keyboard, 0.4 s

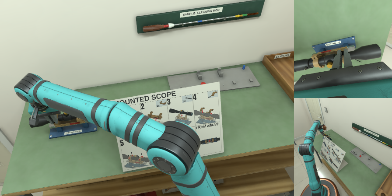R -451 790 658, -1 99 14, -99 1 -15, 8. Base. Camera 1757, -5 72 70, 100 7 0

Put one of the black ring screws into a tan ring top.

> f2
